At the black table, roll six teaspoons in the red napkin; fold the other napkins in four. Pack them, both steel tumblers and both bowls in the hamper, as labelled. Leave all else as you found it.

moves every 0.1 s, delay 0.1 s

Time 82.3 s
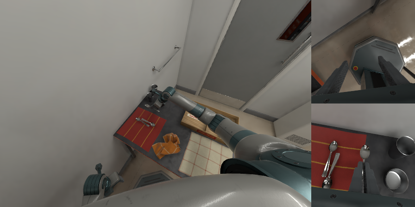C551 R489676385456587524547500589005e586627318 L437706255502600500579498562083e442644171 E488550

R467504460500505500500
R469504463500504500500
R473504468500504500500
R478506473
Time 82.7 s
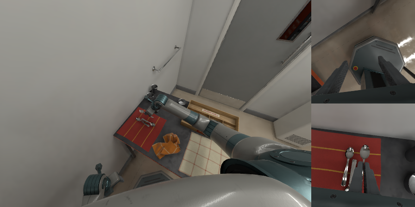C551 R478678371458587526552500586005e580633313 L437706255502600500579498562083e442644171 E488550

R483509479500502500500
R489514486
R494519492
R497521496500501501500
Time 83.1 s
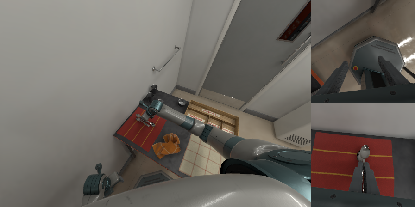C551 R471681364458587527554499584005e575638309 L437706255502600500579498562083e442644171 E488550

R499521497
R500517498
R501513499500500500500
hold
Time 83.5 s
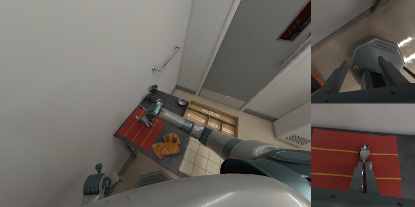C551 R470688363458587527555500584005e574640306 L437706255502600500579498562083e442644171 E488550

hold
R500500499
hold
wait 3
R500499500
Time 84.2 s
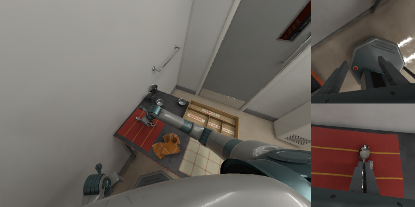C551 R471690363458587527555500584005e574640306 L437706255502600500579498562083e442644171 E488550

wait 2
R501499500500500500510 L502496504502499499500
R501499500500500500508 L504492511505498497500
L507487519508497496500
L508483526510496494500
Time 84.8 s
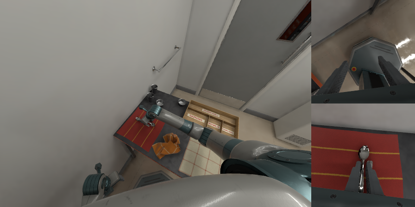C551 R471690363458587527555500584013e574640306 L438704257504600503578495563083e443644171 E488550

R500500499 L511479533513495493500
R500499499 L512475539515494491500
R502493498 L514472543517494490500
R504486497 L514470546517494490500
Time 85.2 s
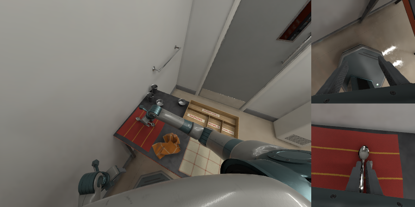C551 R471691363458587527555500584013e574640306 L442697269512598518573479565083e445645173 E488550

R507478496 L514471548516493491500
R509474495500500499500 L515473550513493491500
R513475496499500498500 L514477552509493493500
R518480498498499496504 L515481553506493494500
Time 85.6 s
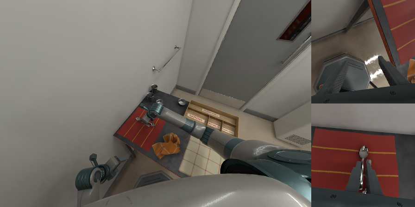C551 R473684362459587527555500584013e576639307 L446688285520591535565460565083e449648180 E488550

R526488500495499492500 L514483554503494495500
R534495502493498488504 L515484555502494495500
R542499504491498485500 L515484555502494495500
R547502505490497483504 L514484554502494496496
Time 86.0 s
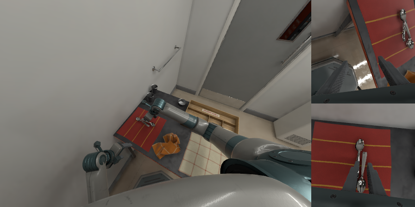C551 R482680362467592522553499585021e579635311 L451682304523588541557454568083e454654197 E488550

R549502505489497482500 L514486554500494497500e504507558
R548501504489497483503 L513488554499494498486e494506559
R544501505490498484500 L511493554496495500500e493503564
R540501505491498485500 L510497554494496501489e491500567
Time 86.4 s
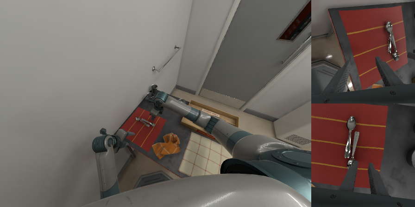C551 R498681364485598509550500586028e582629317 L456678322523588542550452572068e456656217 E488550

R532503505493498488500 L510499554493497503500e491497569
R526505507495499491500 L509499554492497503489e481494569
R517508507497499494500 L509499553492497504500e484490569
R511509508498500496500 L508499553492498504489e484486568
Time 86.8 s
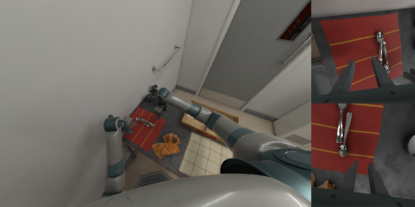C551 R509682366498600501549500587028e583625321 L459678340519592535549460578046e453656239 E488550

R505510508 L509499553492498503500e483482568
R503509506 L509500553492498503495e483477567
R501505504 L509501553491497504500e490472567
R500502501 L510502552490498505500
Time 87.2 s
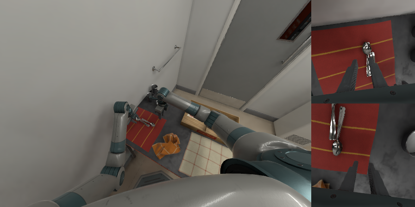C551 R511686369500600500549500587028e582624322 L462679359514596525548471583030e447651261 E488550

L511503550489499506500
L511504547489500506500
L510505542490500506500
L509505538491500506500
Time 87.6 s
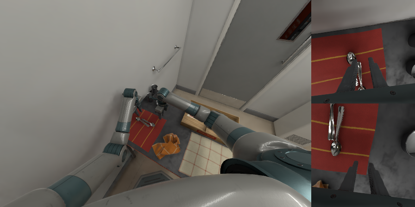C551 R511686369500600500549500587028e582624322 L466681376507599512548486587030e448639284 E488550

L508505533492500505500
L507505528494500504500
L507507521496500502500
L506509515498500501500
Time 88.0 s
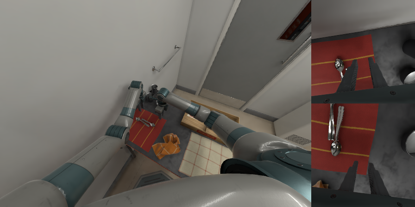C551 R511686369500600500549500587028e582624322 L468683387501600502548498587030e452624300 E488550

L505509510499500500500
L503508507
L501504503500500500500
hold
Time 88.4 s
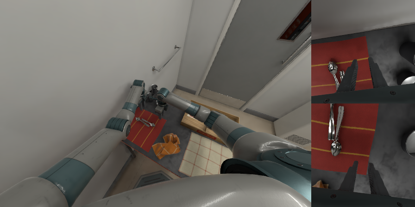C551 R511686369500600500549500587028e582624322 L470686391500600500548500588030e454616307 E488550

L500499499
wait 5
L499498498
hold
R498498499
L499498499
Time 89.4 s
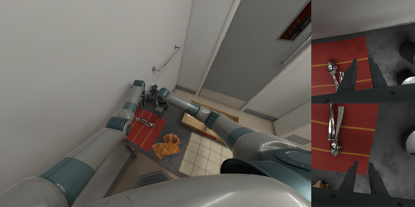C551 R511686369500600500549500587028e582624322 L470687391500600500548500587030e454615307 E488550

hold
hold
R500499498
R500502498 L500502498
R500508498 L499508497
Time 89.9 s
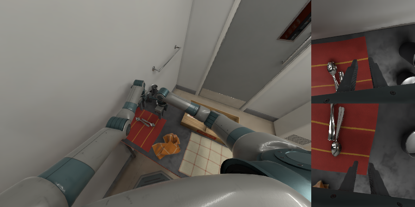C551 R511686369500600500549500587028e582624322 L470686391500600500548500587030e454615307 E488550

R499514498 L499513497
R498517497 L498516496
R498516497 L498515497
R499512498 L499512497
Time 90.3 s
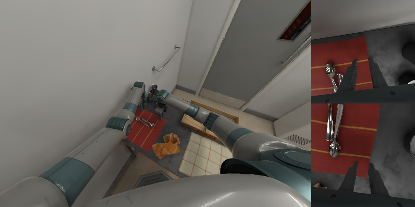C551 R511691368500600500549500587028e581625321 L470691391500600500548500587030e454615307 E488550

R499509499 L499509498
R500507499 L499507498
R500506499 L499505499
R500504499 L499504499
